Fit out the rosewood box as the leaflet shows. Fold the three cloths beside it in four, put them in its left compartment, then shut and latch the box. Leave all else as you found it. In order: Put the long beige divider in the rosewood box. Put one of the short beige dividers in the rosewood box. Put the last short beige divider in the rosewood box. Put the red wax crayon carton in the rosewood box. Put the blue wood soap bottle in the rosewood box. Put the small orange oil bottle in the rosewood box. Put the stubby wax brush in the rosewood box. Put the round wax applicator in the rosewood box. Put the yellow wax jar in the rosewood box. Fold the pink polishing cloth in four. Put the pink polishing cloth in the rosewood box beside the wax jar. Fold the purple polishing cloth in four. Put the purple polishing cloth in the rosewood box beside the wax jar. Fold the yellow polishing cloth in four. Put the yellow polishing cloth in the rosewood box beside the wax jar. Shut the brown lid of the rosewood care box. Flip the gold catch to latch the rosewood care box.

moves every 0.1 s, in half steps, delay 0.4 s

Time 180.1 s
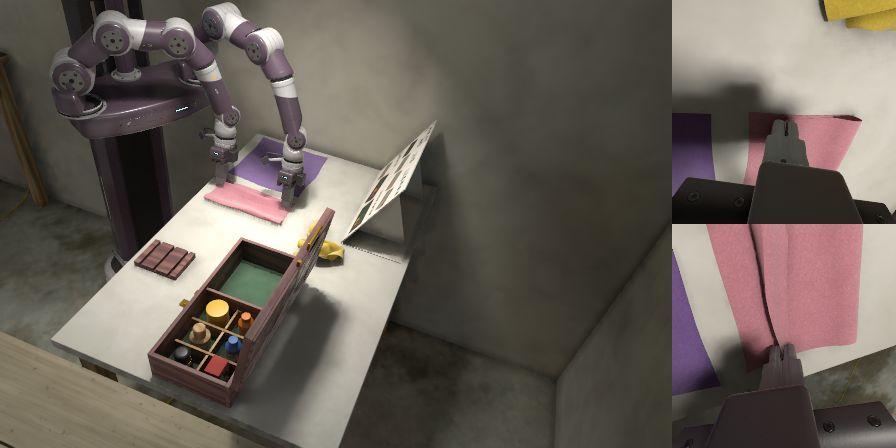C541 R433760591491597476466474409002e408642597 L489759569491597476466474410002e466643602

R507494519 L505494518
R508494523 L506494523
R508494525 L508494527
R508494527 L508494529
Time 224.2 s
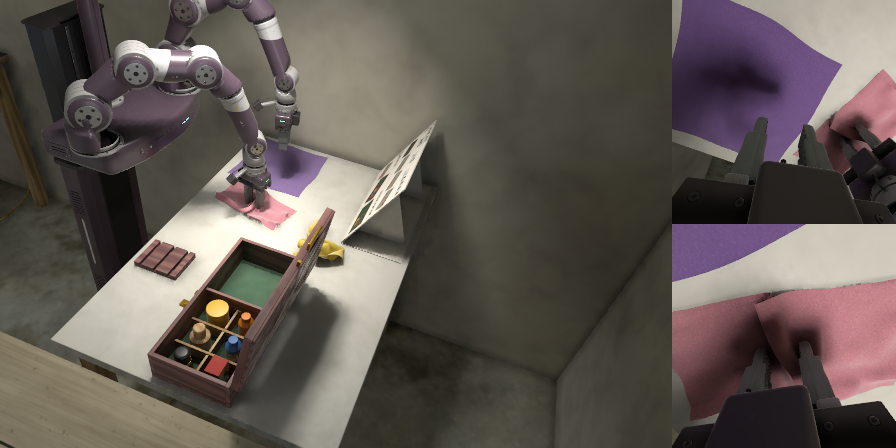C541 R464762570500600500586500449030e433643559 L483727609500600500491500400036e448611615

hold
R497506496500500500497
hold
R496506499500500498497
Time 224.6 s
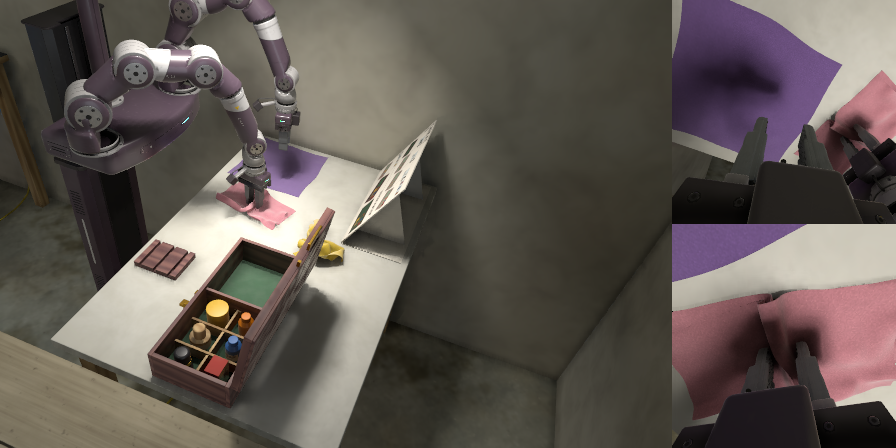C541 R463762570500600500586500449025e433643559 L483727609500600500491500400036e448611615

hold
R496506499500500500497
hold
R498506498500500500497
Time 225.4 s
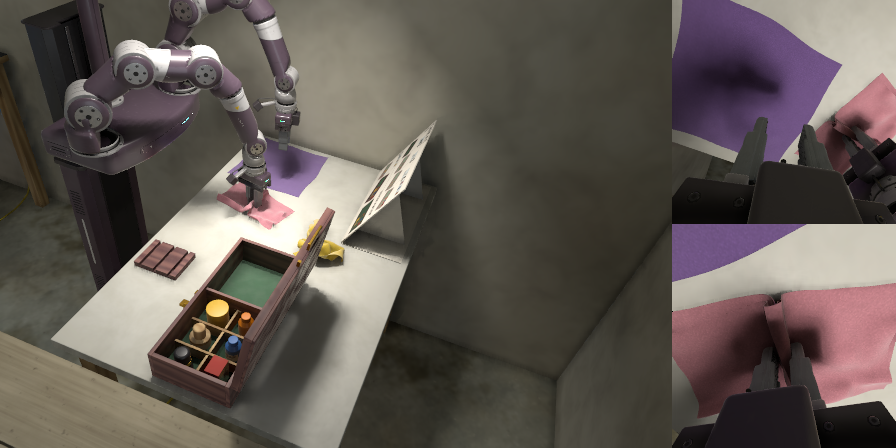C541 R463762570500600500586500449015e433643559 L483727609500600500491500400036e448611615

hold
R496506499
hold
hold
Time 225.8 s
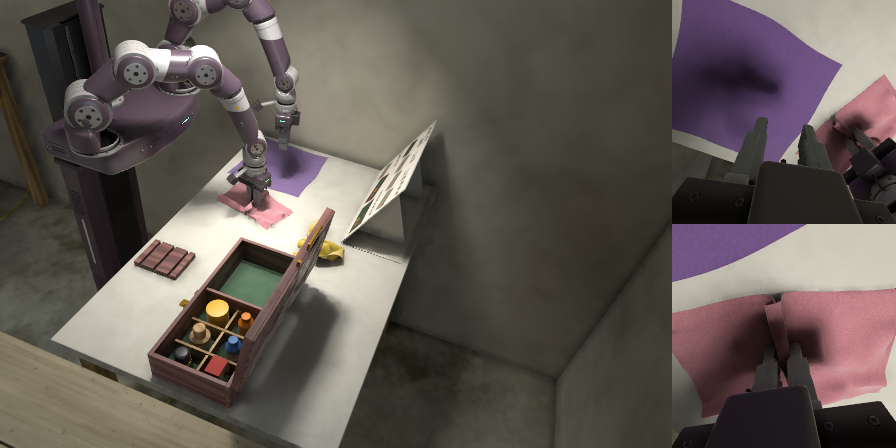C541 R464762570500600500586500449011e433643559 L483727609500600500491500400036e448611615

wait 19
R496506499500500500496
hold
R495506497500500500496
R495506497500500500497
hold
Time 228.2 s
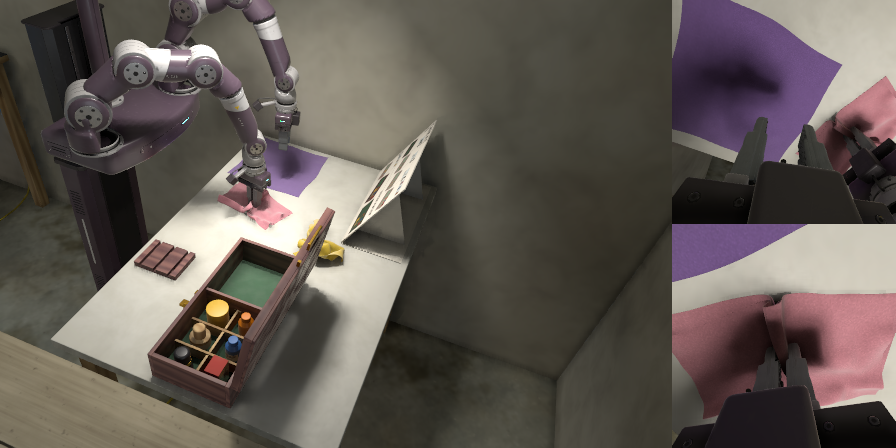C541 R464762570500600500586500449011e432643559 L483727609500600500491500400036e448610615

R496506499
hold
hold
R496502499
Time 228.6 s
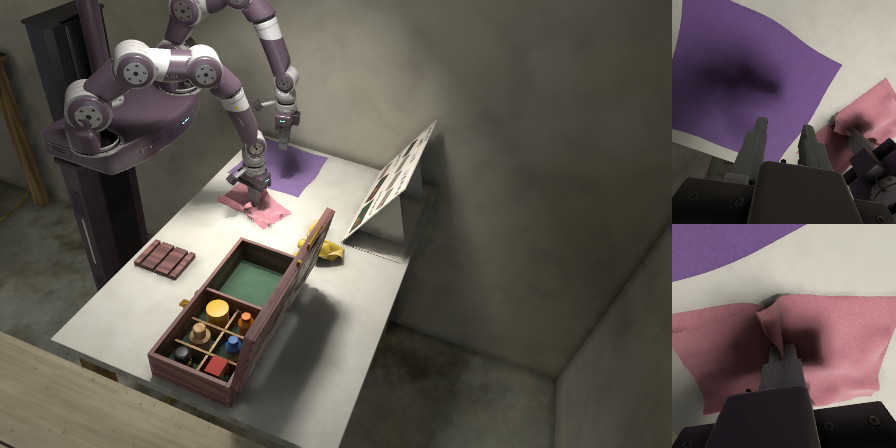C541 R464762570500600500586500449003e432643559 L483727609500600500491500400036e448610615

R496498499
R496492499
R498484498
R498480498
R498476498
R498472498
R498468498
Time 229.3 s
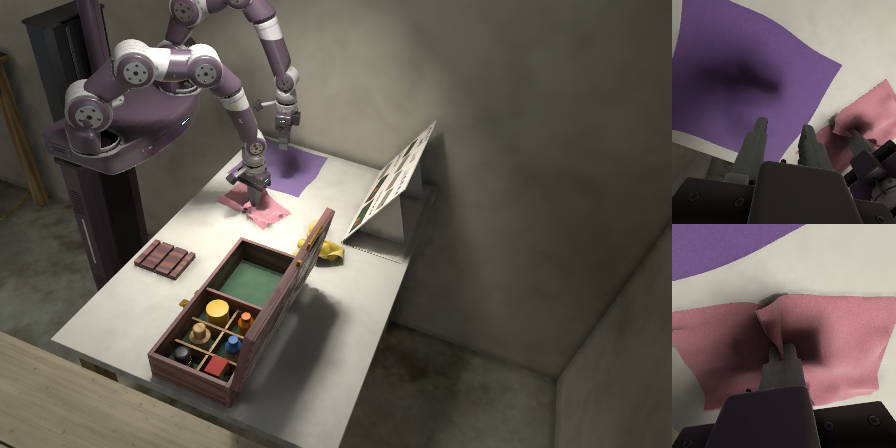C541 R463761570500600500586500449003e432642559 L483727609500600500491500400036e448610615

R498466500
R498464500
R498464500
R498464498
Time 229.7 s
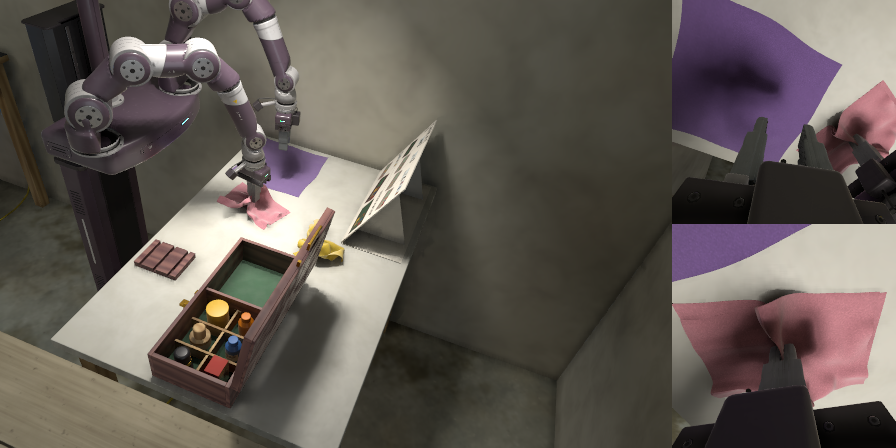C541 R463756570501600500586500449003e431638559 L483727609500600500491500400036e448610615

R498470498
R498476498
R498486498
hold
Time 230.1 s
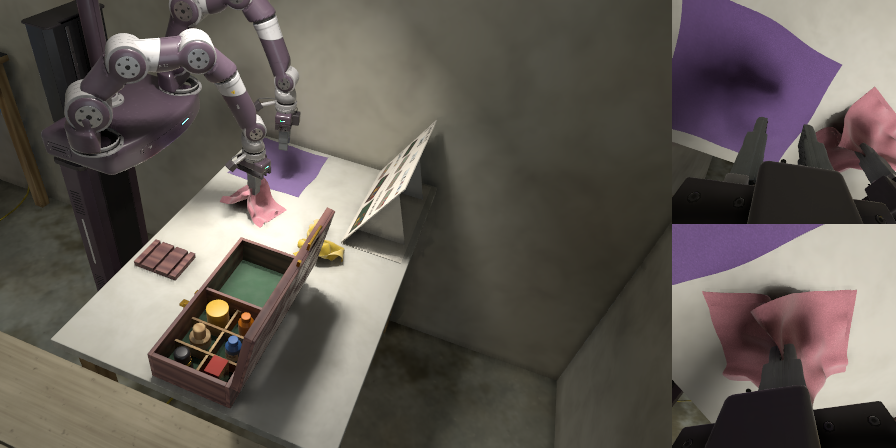C541 R463749570500600500586500449003e429632558 L483727609500600500491500400036e448610615

hold
hold
R498492500
R498484500
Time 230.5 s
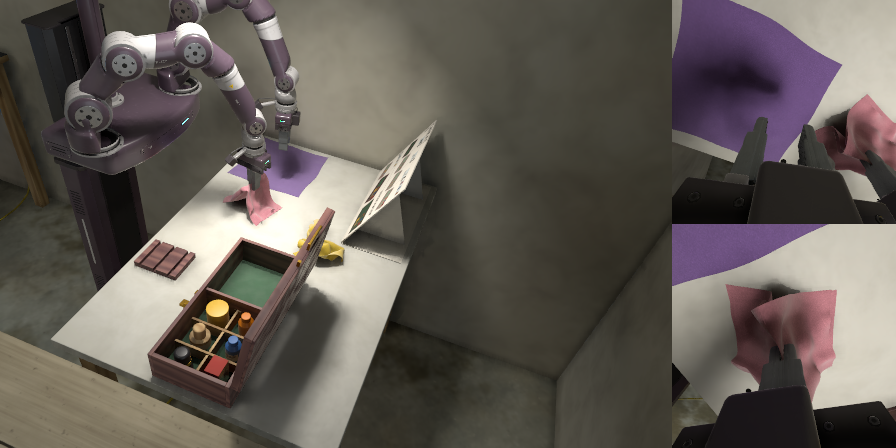C541 R463745570500600500586500449003e427629557 L483727609500600500491500400036e448610615

R498470498
R498460498
R498454498
R498454498
R497454494500504502500
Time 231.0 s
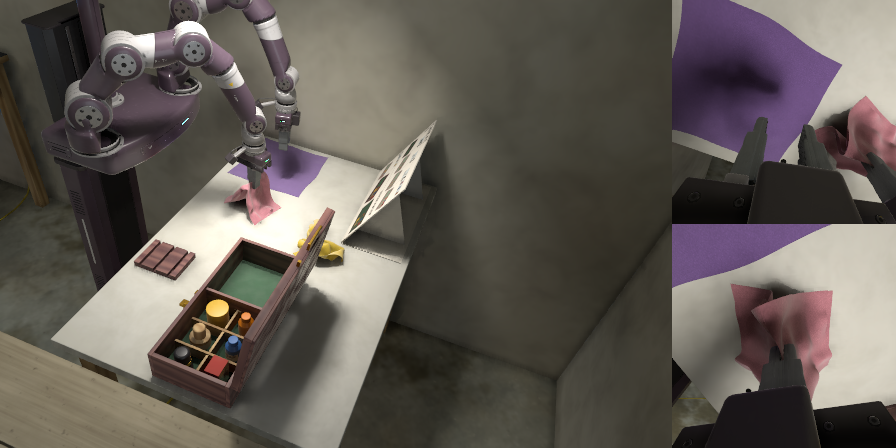C541 R463743570500600500586500449003e427628557 L483727609500600500491500400036e448610615

R500456490500508500500
R505458477500518500500
R509462464500526500500
R514462457500532500500
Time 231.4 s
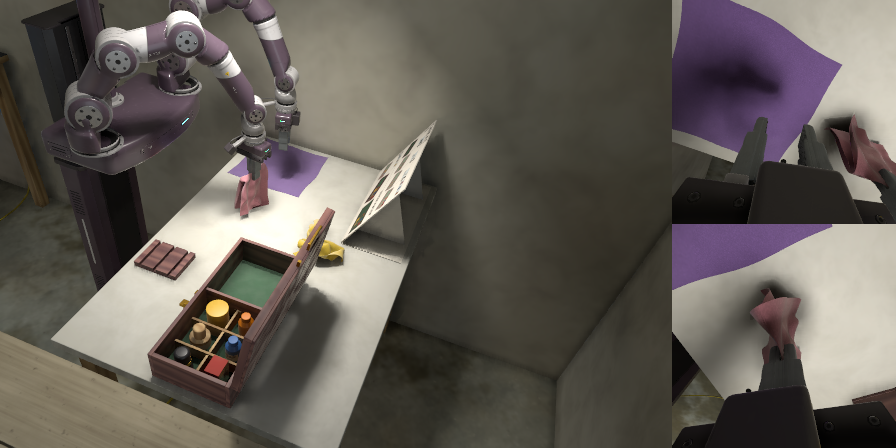C541 R463734570501600500586500449003e423622556 L483727609500600500491500400036e448610615

R515462453500534500500
R515462451498536500500
R513464452498536500500
R515468449500536500500
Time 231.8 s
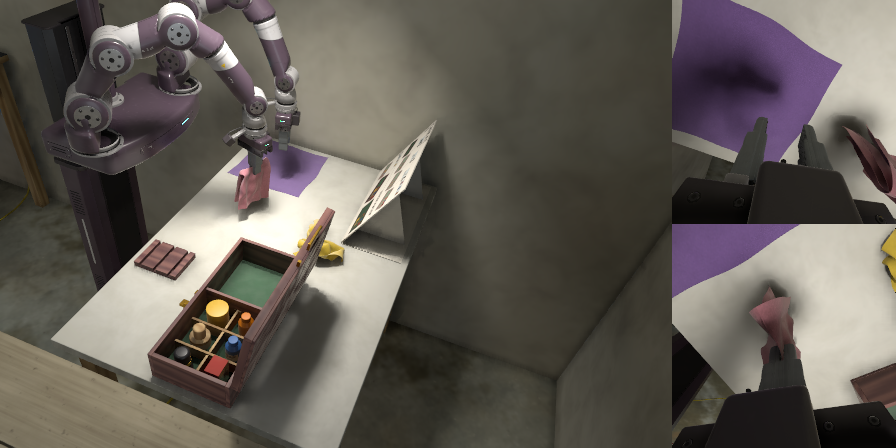C541 R465726565501600500577500437003e421616552 L483727609500600500491500400036e448610615

R516474447500536498500
R518482443500536498500
R519486440499536496500
R521488440499536494500
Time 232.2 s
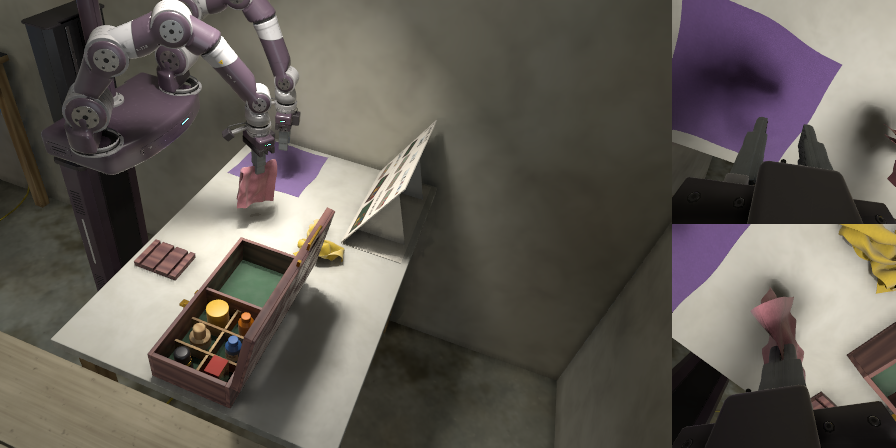C541 R469718555501600500559500419003e419612546 L483727609500600500491500400036e448610615

R521490440499536494500
R521490440499534494500
R521490438499534494500
R519490438499536494500
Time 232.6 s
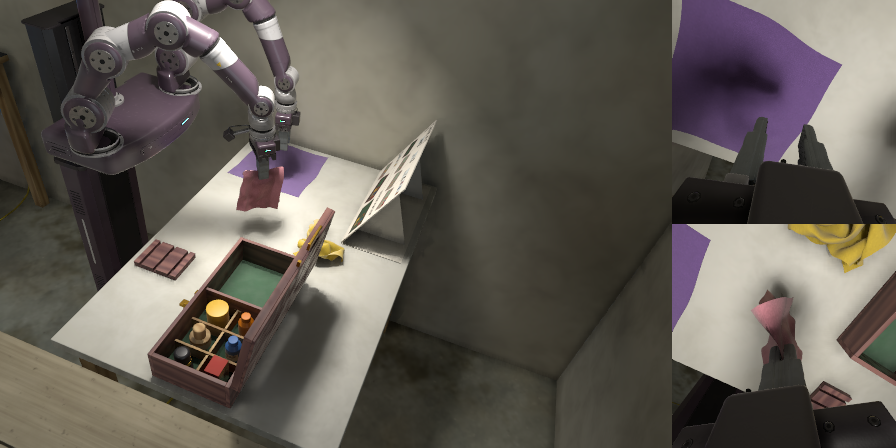C541 R473715543502600500535499407003e419611540 L483727609500600500491500400036e448610615

R519490440499536496500
R515490441499532496500
R514492443499528496500
R508494446499522496500
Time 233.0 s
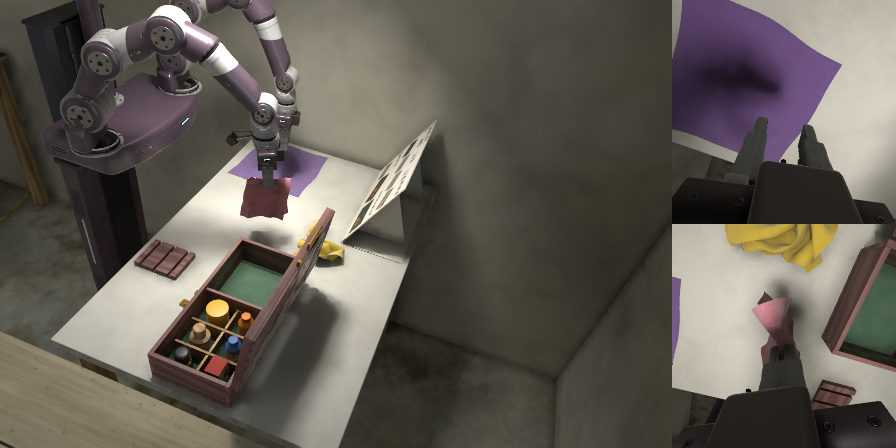C541 R478713530506600499511498401003e420611534 L483727609500600500491500400036e448610615

R502498447499518496500
R499498450499516496500
R499498450499514496500
R501498449500514498500
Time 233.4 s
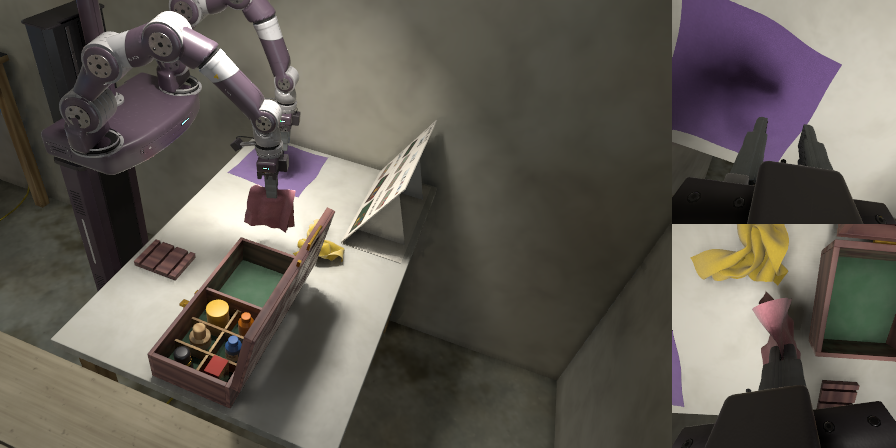C541 R482711518508600498488499401003e421613528 L483727609500600500491500400036e448610615

R501498449500516498500
R501498451500516498500
R499498454500514498500
R499498464500510498500
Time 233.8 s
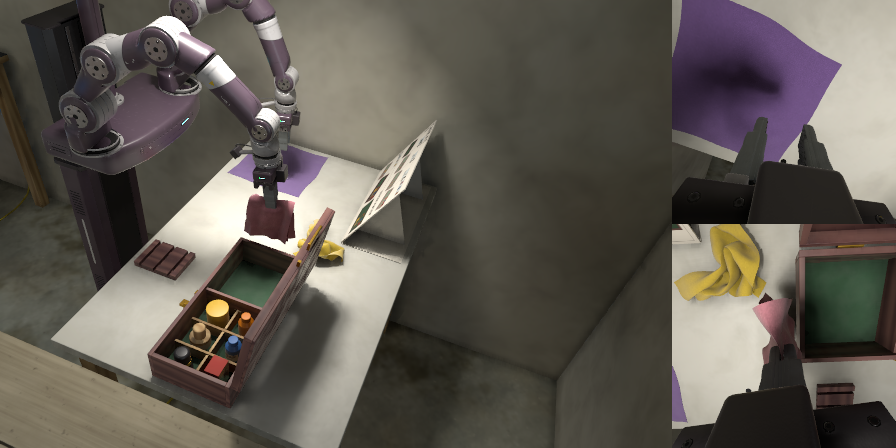C541 R483711508510599497477499403003e421613523 L483727609500600500491500400036e448610615

R498498476500508498500
hold
R498498498
hold
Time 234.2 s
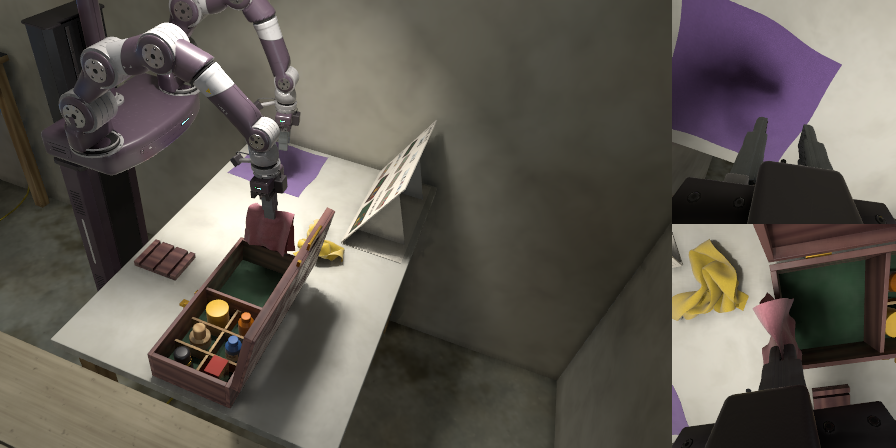C541 R483711498511599496467500406003e422615518 L483727609500600500491500400036e448610615

hold
hold
hold
hold
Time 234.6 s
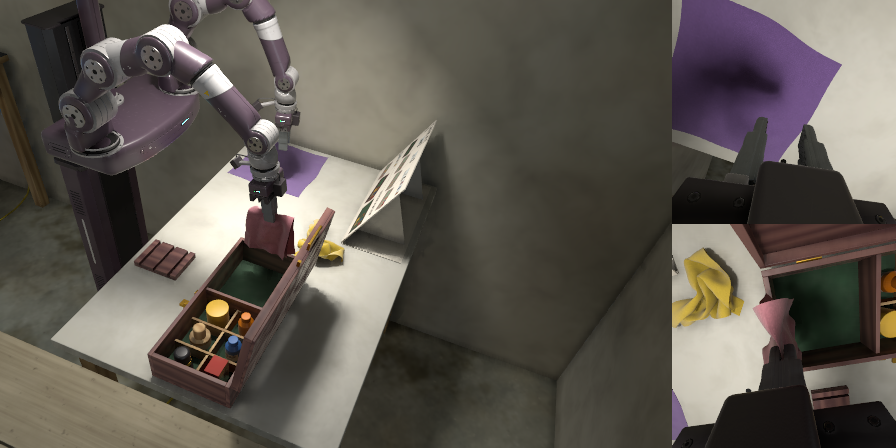C541 R483711496511599496465500406003e422615517 L483727609500600500491500400036e448610615

hold
hold
hold
R502498512
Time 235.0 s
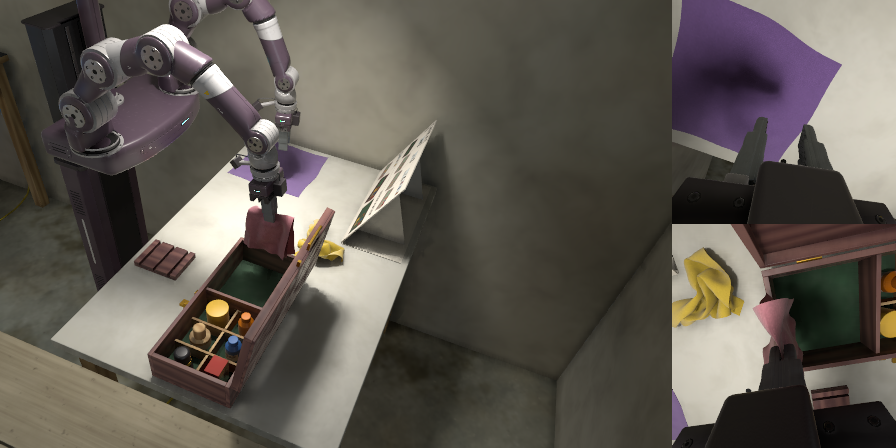C541 R483711496511599496465500406003e422615517 L483727609500600500491500400036e448610615

R505498521
R509498535
R512500543
R512506539
R511512531
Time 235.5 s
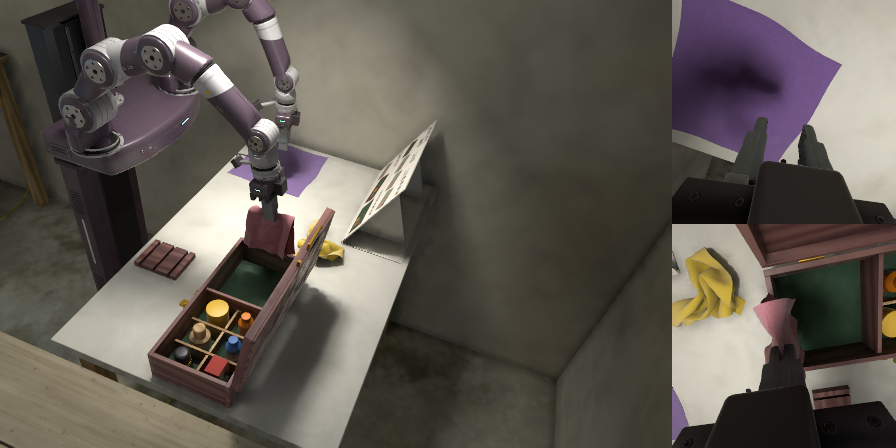C541 R484711497511599496465500406003e422615517 L483727609500600500491500400036e448610615

R507520521
R504528512
R498532500503500504500
R495530491503500506500
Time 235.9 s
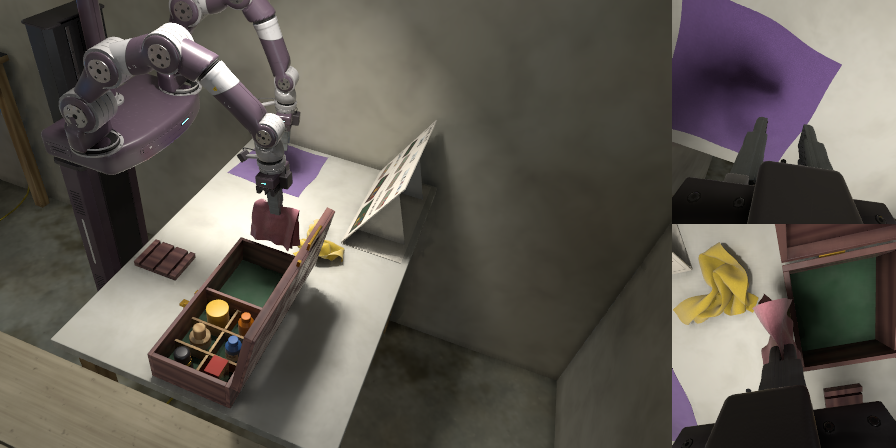C541 R486712505511599495465499406003e423616521 L483727609500600500491500400036e448610615

R491526481503500506500
R488522475
R486520472500500502500
R485518468
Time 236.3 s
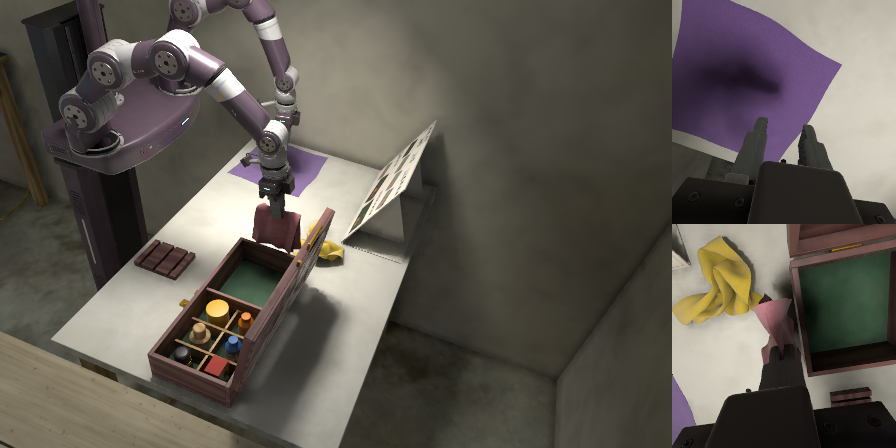C541 R487718507509600497465500406003e426620522 L483727609500600500491500400036e448610615

R485516466
R485518468
R488520472500500502500
R488524475501500504500
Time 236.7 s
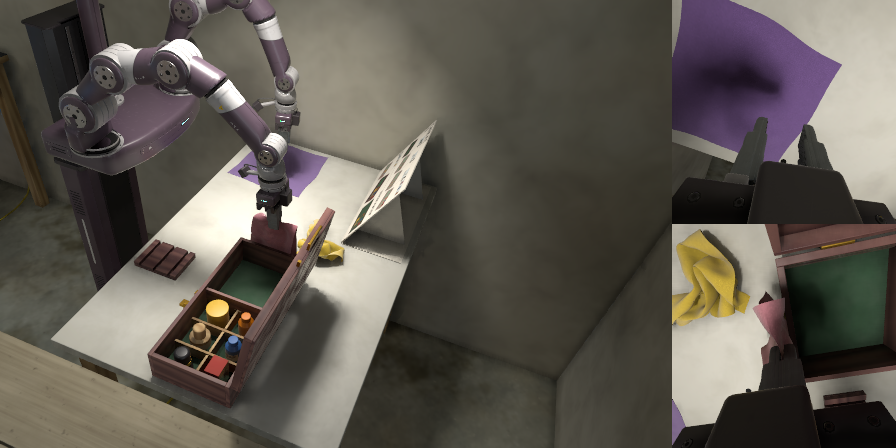C541 R485724501506600498465500406003e428623518 L483727609500600500491500400036e448610615

R491524477501502506500
R489526479501502506500
R491526479503500504500
R491524479503500504500
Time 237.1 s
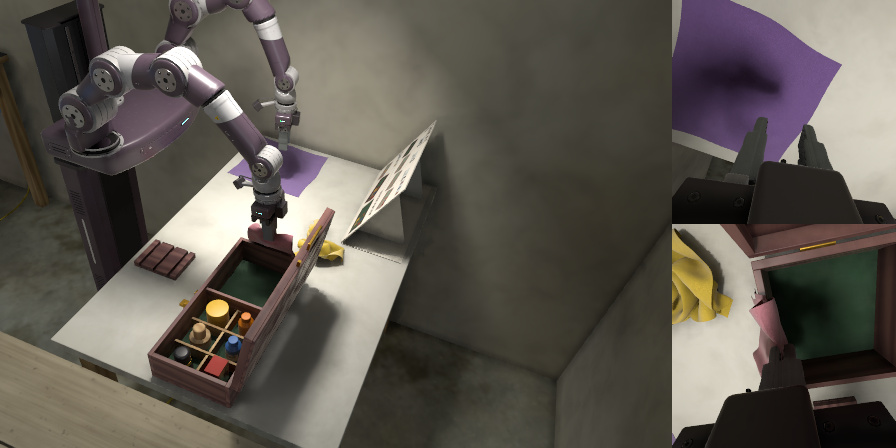C541 R483728495505600498465500406003e428626514 L483727609500600500491500400036e448610615

R491522481
R489522481500500502500
R491520483
R492520485
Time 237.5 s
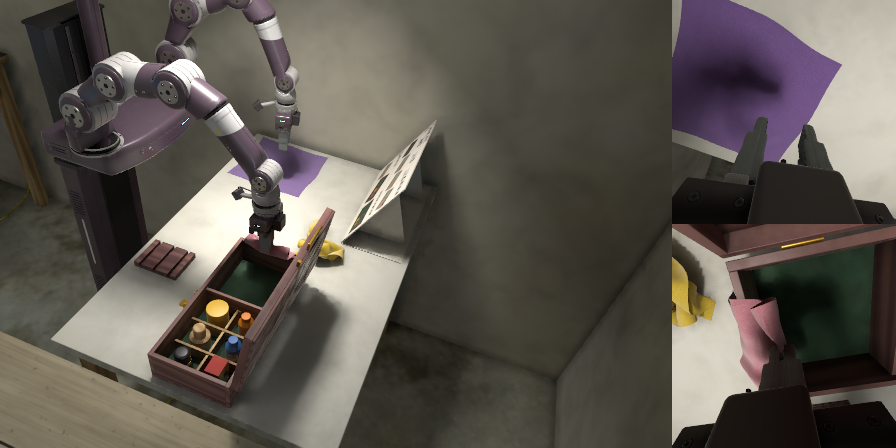C541 R481734490501600500465500406003e430631511 L483727609500600500491500400036e448610615

R492520485
R492518485
R494514487
R497510490
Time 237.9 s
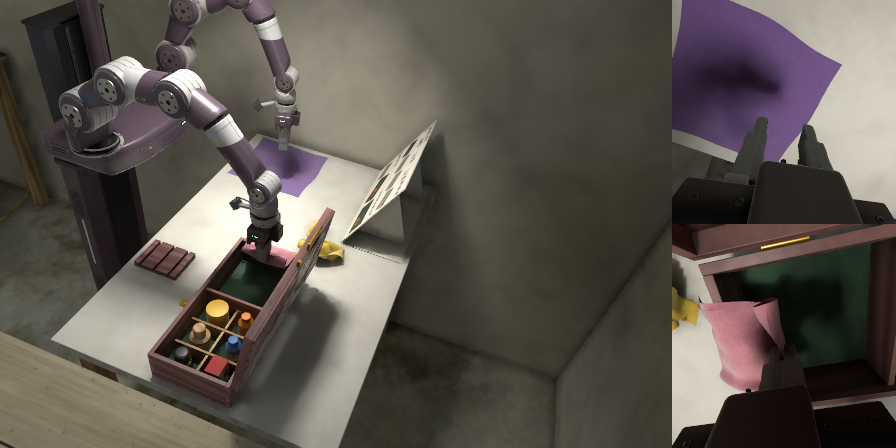C541 R480739486500600500465500406003e431635507 L483727609500600500491500400036e448610615

hold
hold
R496498501
hold
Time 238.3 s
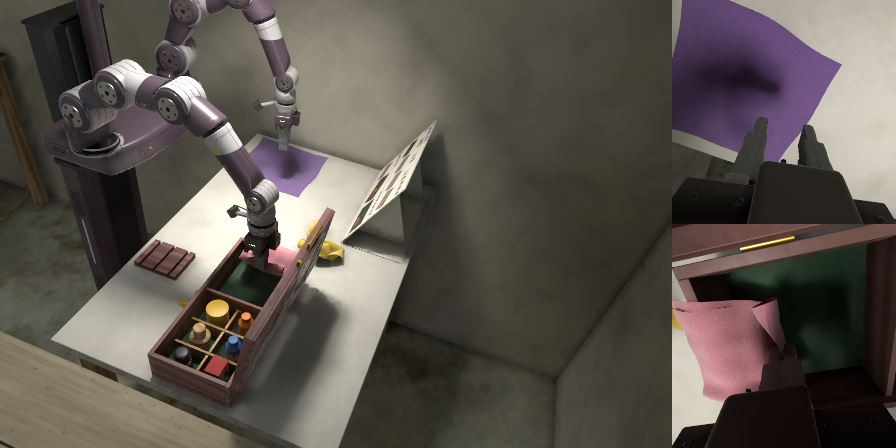C541 R478742483500600500465500406003e431638505 L483727609500600500491500400036e448610615

hold
hold
hold
hold
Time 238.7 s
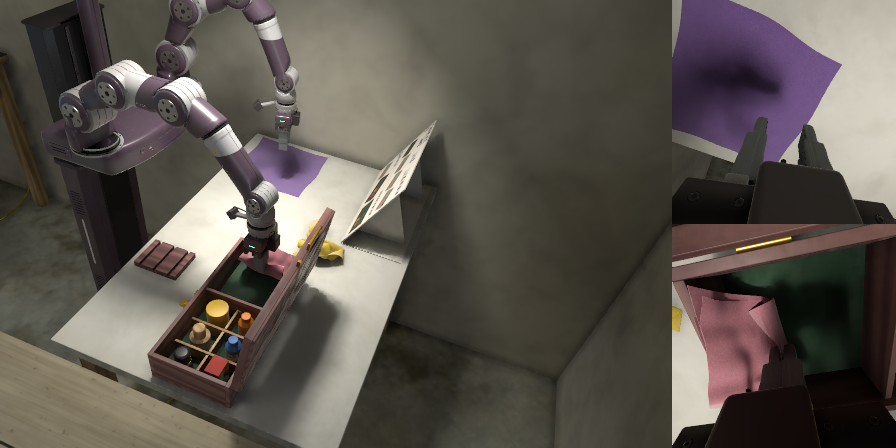C541 R478743483500600500465500406003e431639505 L483727609500600500491500400036e448610615

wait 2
R497500496
R495504491
R491508481
R488510475
R488512475
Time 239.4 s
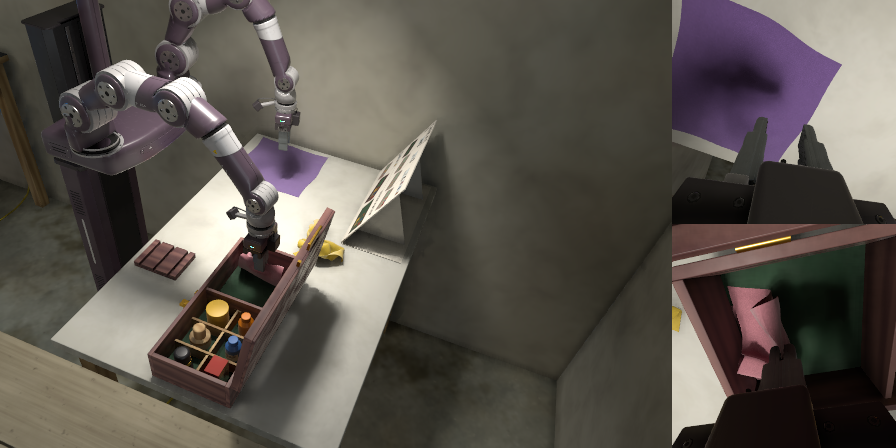C541 R478743483500600500465500406003e431639505 L483727609500600500491500400036e448610615

R488512475498500500500
R488512475
R491510477
R491510481
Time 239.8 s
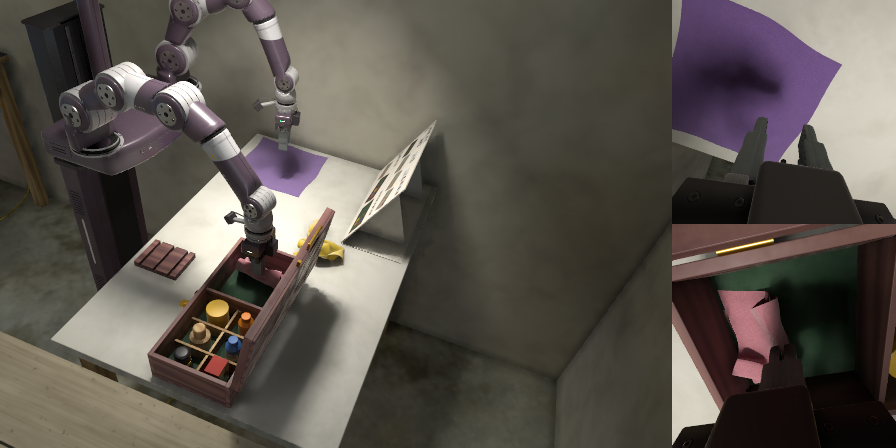C541 R477745480500600501465500406003e431640503 L483727609500600500491500400036e448610615

R489510483
R491510483
R491510483
R491510483
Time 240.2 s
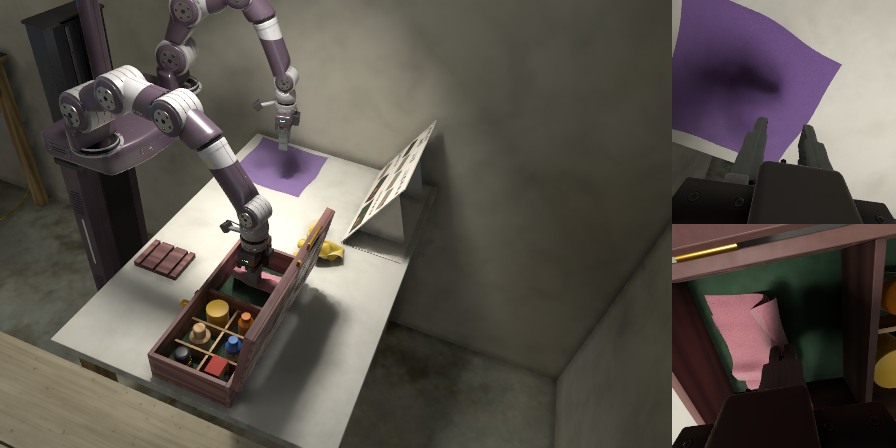C541 R475748474500600500465500406003e430643500 L483727609500600500491500400036e448610615

R492510485
R494508489
R495504491
hold
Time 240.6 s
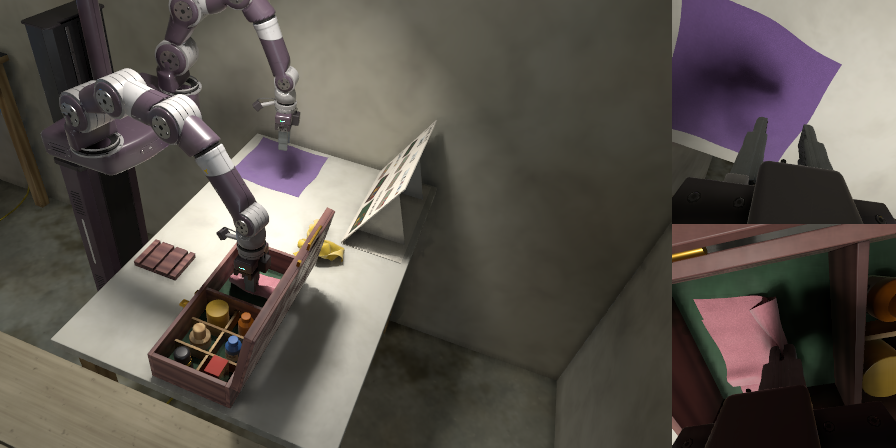C541 R474750471500600500465500406003e430645497 L483727609500600500491500400036e448610615

hold
R498500502
hold
R498498500500500500531
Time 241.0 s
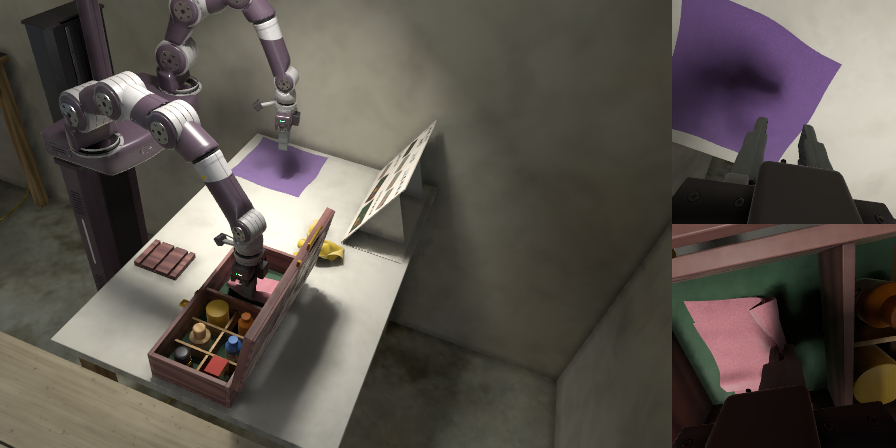C541 R473752468500600500465500406003e429647495 L483727609500600500491500400036e448610615

R498496500504500497500
R498496502508500497500
R498498502510500497500
R498496502512500496500
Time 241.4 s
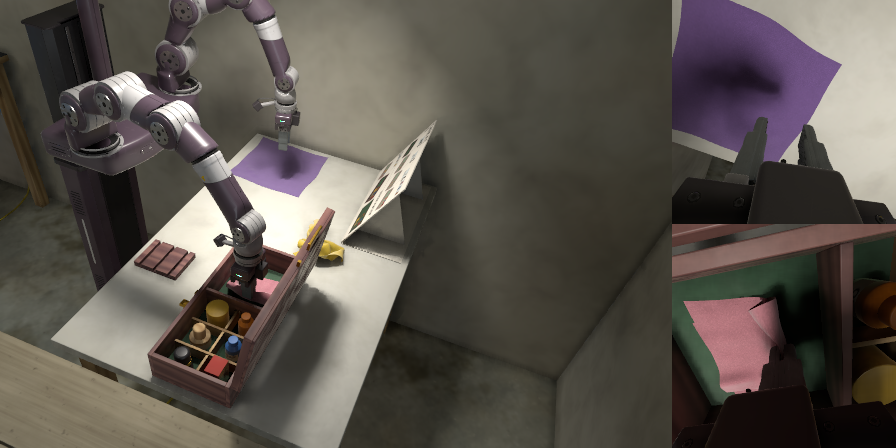C541 R472753468500600500465500406003e429648495 L483727609500600500491500400036e448610615

R500490500
R500482500502500498500
R498476500496500501500
R496472501492500503500
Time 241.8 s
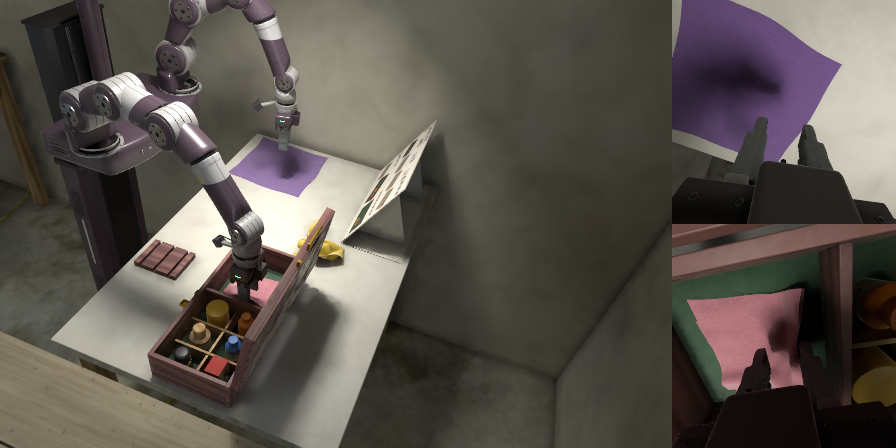C541 R472752468501600504465504406034e429648494 L483727609500600500491500400036e448610615

R496470501490500503500
R498466502490500503500
R498460510
R494454517496500503500
